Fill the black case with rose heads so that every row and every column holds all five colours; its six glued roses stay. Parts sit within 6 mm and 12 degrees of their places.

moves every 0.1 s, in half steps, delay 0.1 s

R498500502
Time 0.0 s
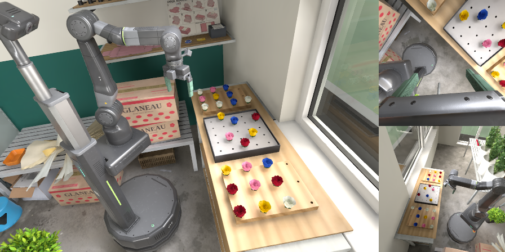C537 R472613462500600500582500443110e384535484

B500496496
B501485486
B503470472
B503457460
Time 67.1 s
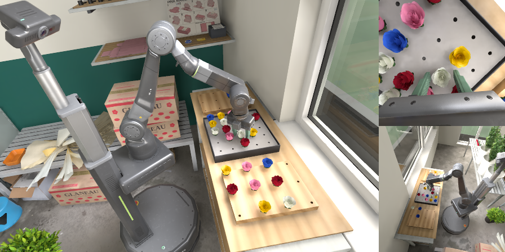C537 R538667441508599509579499439052e465548452

R496464502
R498430496
R495426470
R494442438
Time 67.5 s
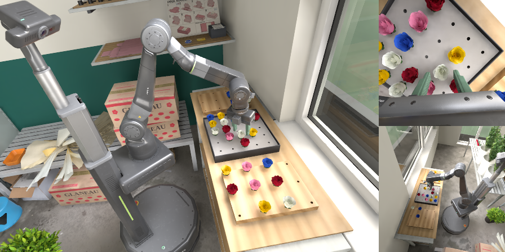C537 R538657440508599509579499439052e461545452

R492464412
R490482396
R492494392
R492500392
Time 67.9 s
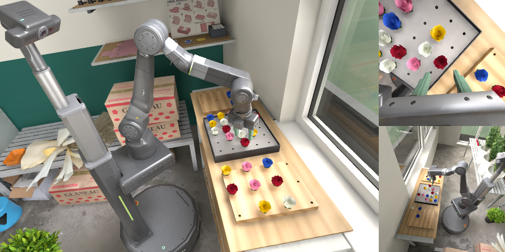C537 R536651419508599509579500439052e458544445

R492506396
R493514406
R494524432
R494530462
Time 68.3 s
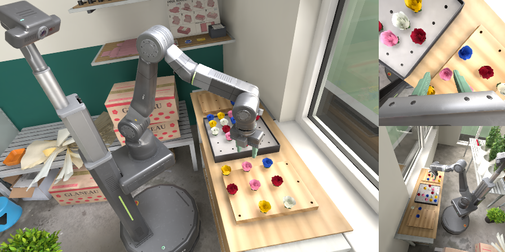C537 R535653398508599510579500439052e462548435

R497520484
hold
hold
hold
R500524502500500500497
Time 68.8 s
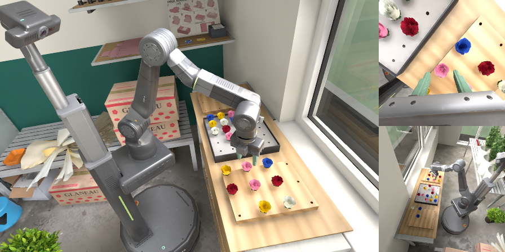C537 R535657394508599509579499439052e464549432

R500548502500500500496
R500550502
R498538502
R496526502
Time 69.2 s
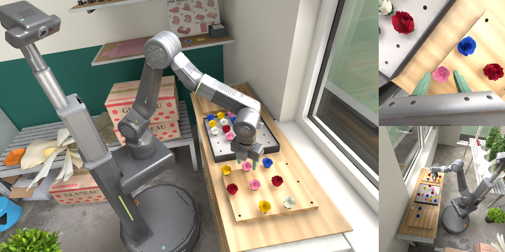C537 R535665394508599509579500439052e468552431

R498518500500500500497
R498508500
R498502500500502500497
hold
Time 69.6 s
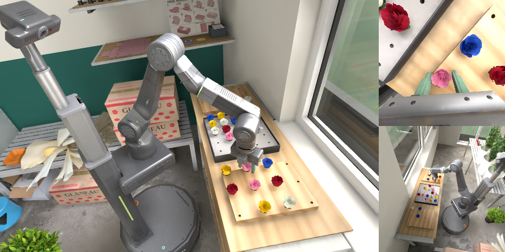C537 R535669394507599509579500439045e470554430

R498498502500500500497
hold
hold
R498494500500500500497
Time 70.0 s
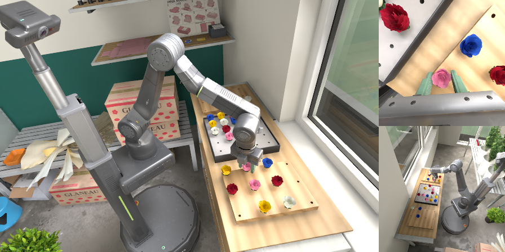C537 R535669394507599509579500439041e470554430

R498472500
R498446502
R491422511500500500497
R480410522
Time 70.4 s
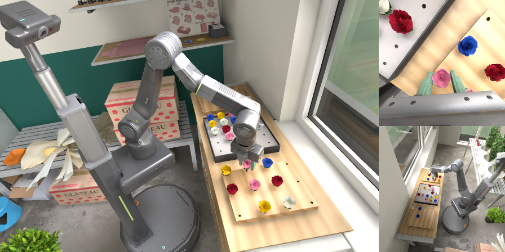C537 R535664394507599509579500438039e467552431

R462420546
R446442567
R437470580500500500497
R434492585500500500496
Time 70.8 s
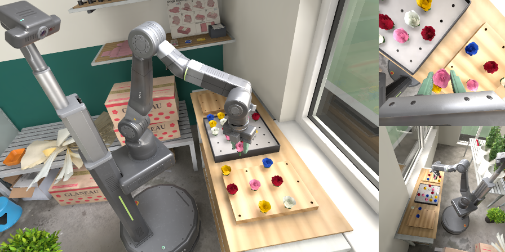C537 R527647404507599509579500438037e453543439

R435516580500500500508
R444532569500500500508
R464542546
R482542522
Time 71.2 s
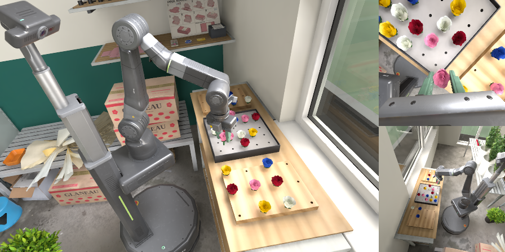C537 R514650421508599509579499438035e440538447

R493526507
R496508502
hold
hold
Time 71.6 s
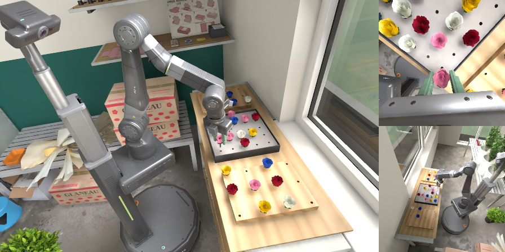C537 R511656424508599509579499438035e442538447

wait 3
R500520502
R500540502
R502544500
R500536500
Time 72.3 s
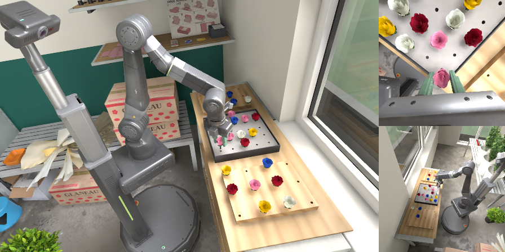C537 R512661424508599509579500438035e447540446

R498526500
R496518502500500500517
R498510502
hold
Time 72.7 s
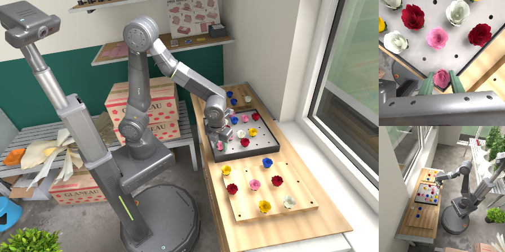C537 R512667424508599509579500438035e450541446

hold
hold
hold
R498494500
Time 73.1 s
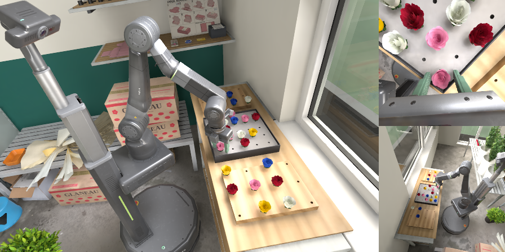C537 R512667424508599509579500438052e450541446

R498466500
R498438496
R500428476
R503438449
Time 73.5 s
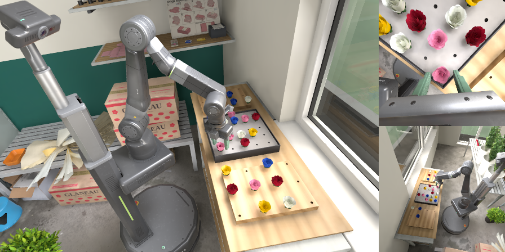C537 R512660423508599509579500438052e445539446

R507462421
R507482405
R509494399
R508498397
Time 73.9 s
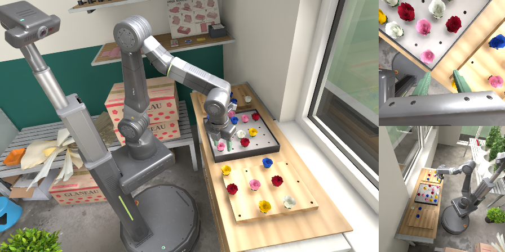C537 R513651407508599509579500438052e444539442

R506498397
R507500399
R507508405
R508516413
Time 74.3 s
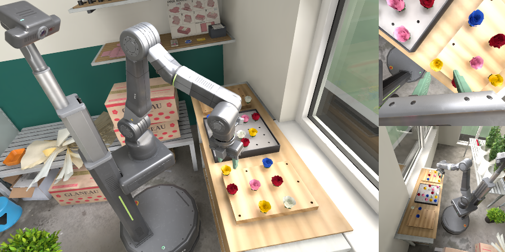C537 R515651384508599510579500438052e451544431

R504524437
R501528466
R499518488
R500506498
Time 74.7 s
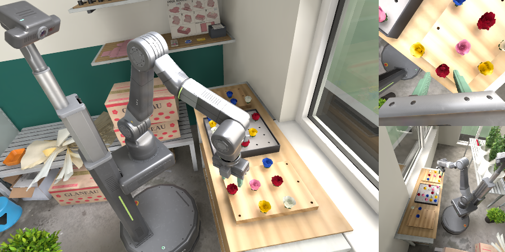C537 R516656370507599510579500438052e457549422

hold
hold
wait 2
R500500504
hold
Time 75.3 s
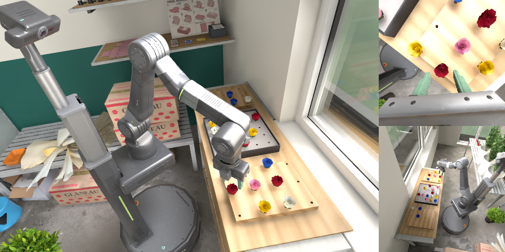C537 R516657369508599509579500438052e458549421

hold
hold
R498524502500500500497
R498548502500500500496
R498550500
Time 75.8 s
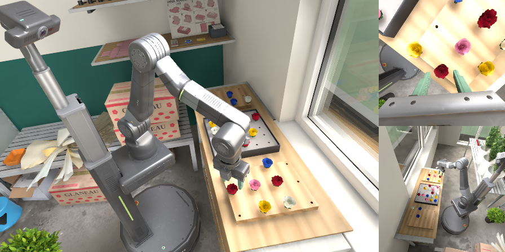C537 R516659369508599509579500438052e459550421

R498538500
R498526502
R498518502500500500497
hold
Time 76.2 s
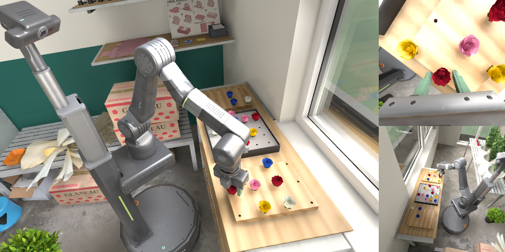C537 R516668369507599509579500438048e462553418

R500502500500500500497
hold
R498500502500500500497
hold
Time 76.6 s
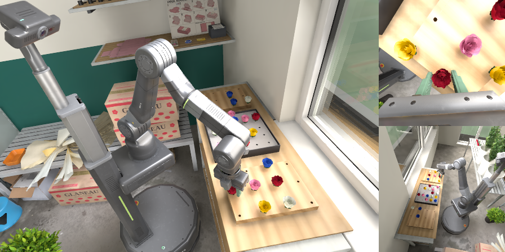C537 R516669369507599510579500438042e463553417

hold
R500496502500500500497
R500476502
R498450502
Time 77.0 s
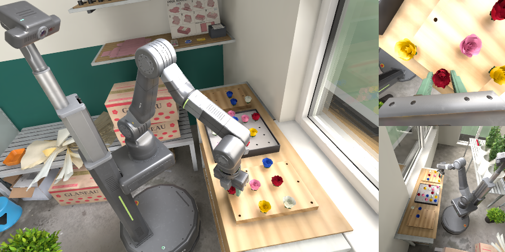C537 R517669369507599510579500438039e463553418

R497428512498500500497
R496416526
R493422553
R491440577
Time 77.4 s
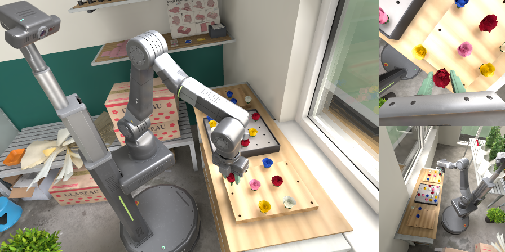C537 R516653373507599509579500438037e456548423

R491462595502500500497
R489480601502500500496
R490492603500500500508
R490496605
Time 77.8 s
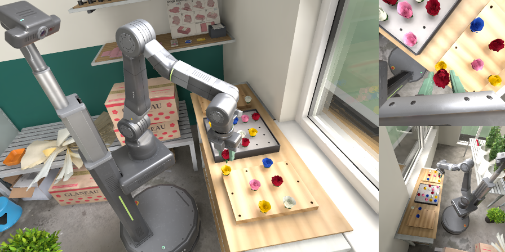C537 R514646394507599509579500438035e447541436

R488498606502498500508
R488500604
R490502603
R489506601
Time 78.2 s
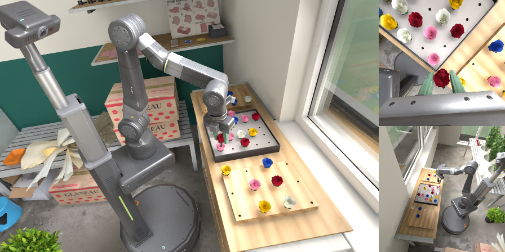C537 R512646420507599509579500439035e437537447

R489520593
R491534579
R495542551
R496542524
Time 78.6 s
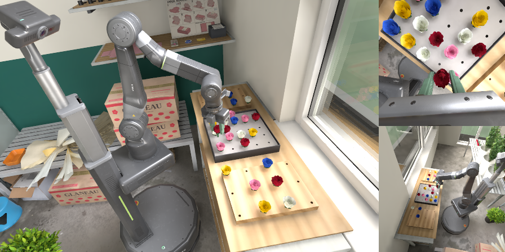C537 R510651436507599509579500439034e435536451

R499524508
R498506502
hold
hold
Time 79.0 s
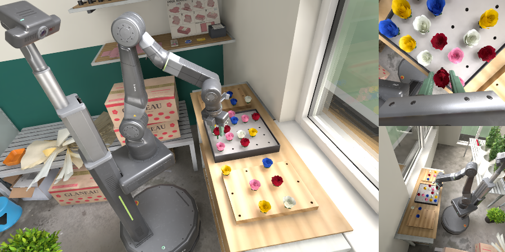C537 R510656438507599510579500439034e438537452

R500520500
R500540500
R500544500
R498536500
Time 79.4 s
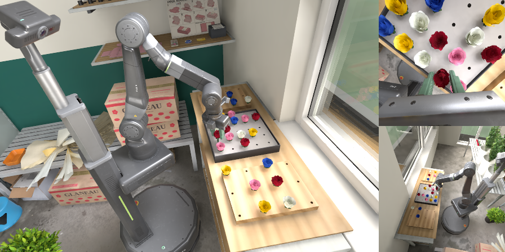C537 R510662438507599510579500439034e442538451

R496526500
R498518500498500500518
R498510500
R498502502
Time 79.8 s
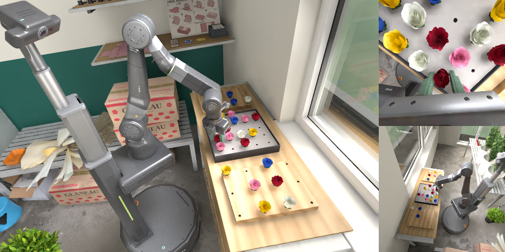C537 R510667437507599509579500439035e447540451

hold
hold
hold
hold
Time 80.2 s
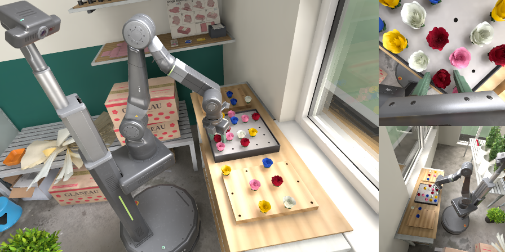C537 R510667438507599509579500439052e447540451

hold
hold
hold
R498500498
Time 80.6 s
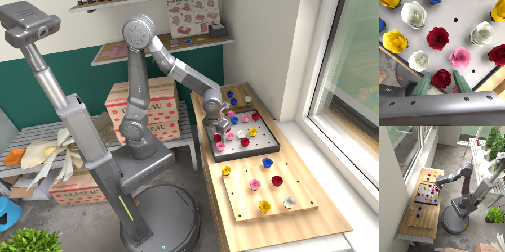C537 R510667438507599509579500439052e447540451

hold
hold
hold
R498464502
R498430496
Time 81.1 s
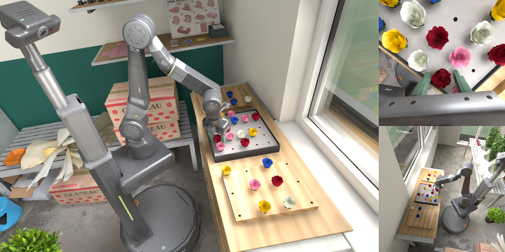C537 R510667437507599509579500439052e447540451

R499426472
R505440441
R508462413
R509484399
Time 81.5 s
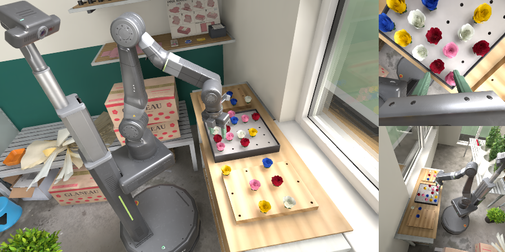C537 R510653431507599509579500439052e438537450

R508496393
R508500393
R506506397
R505516407
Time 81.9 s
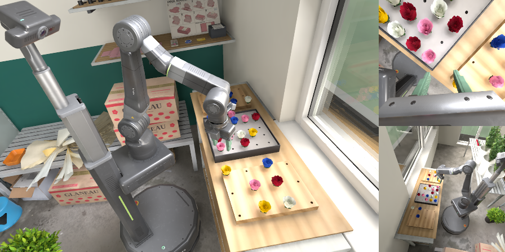C537 R512651407507599510579500439052e444539442

R504526433
R502530462
R501520486
hold
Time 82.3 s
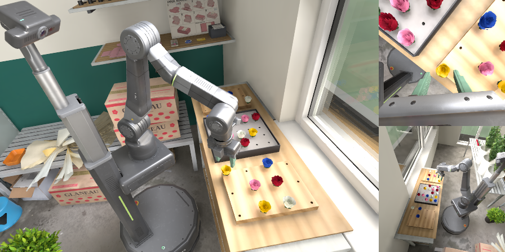C537 R513656392507599509579500439052e451543433

hold
hold
R500524502500500500497
R500548502500500500496
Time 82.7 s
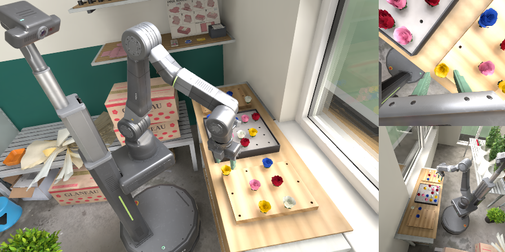C537 R513657391507599509579500439052e452543433

R500550502
R498538502500500498497
R498528502
R498518500500500500497
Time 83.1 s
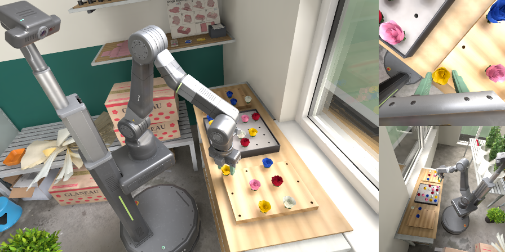C537 R514668392508599509579500439046e458547430

hold
R498502500500500500497
hold
hold
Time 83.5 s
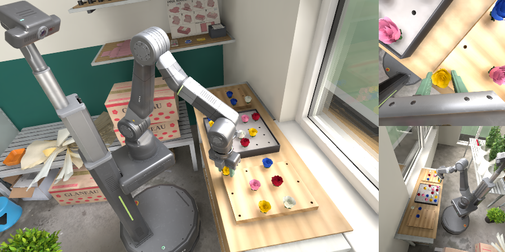C537 R514669391507599509579500439041e458547430

R498478502500500500497
R498452504
R503428512
R508416523500500500497
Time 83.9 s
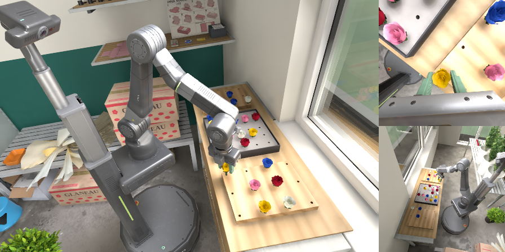C537 R514663392507599510579500439039e455545431

R515424549
R523440572
R530460588
R533478593500500500497
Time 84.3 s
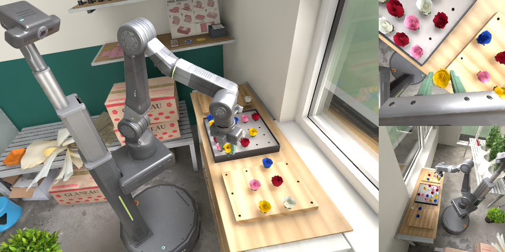C537 R518648404508599509579500439037e447541439

R531492598500500500496
R531496598500500500508
R531498598502500500508
R533500597
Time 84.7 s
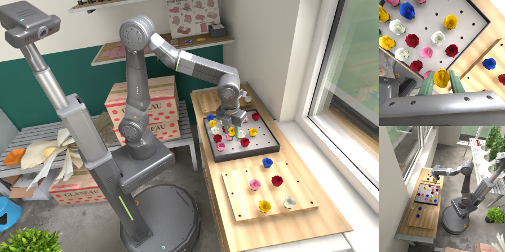C537 R525646425507599509579500439035e446540447

R533502597
R531506596500500498500
R528520586
R523536574
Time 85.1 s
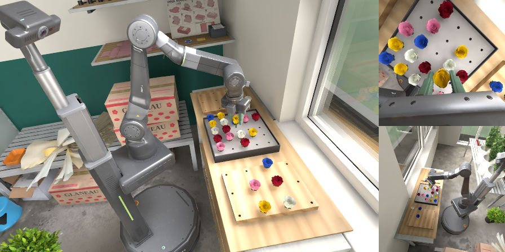C537 R533647446507599509579499439035e450541453

R514542547
R506538522
R501522506
hold
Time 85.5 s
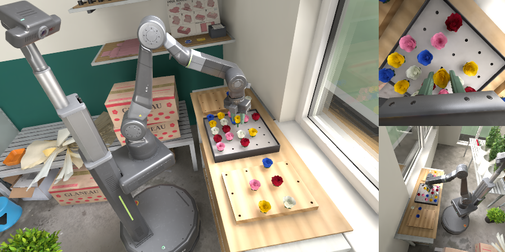C537 R536656455507599509579500439035e456543458

R496500500
hold
R496502500
R496518498
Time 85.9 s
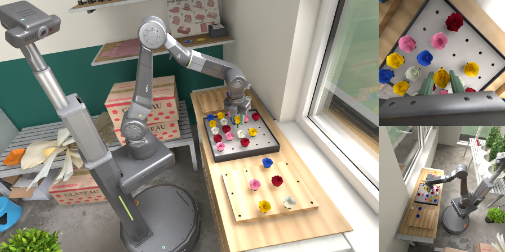C537 R536656455508599509579499439035e457544458

R496536498
R496542500
R498534500
R498526500
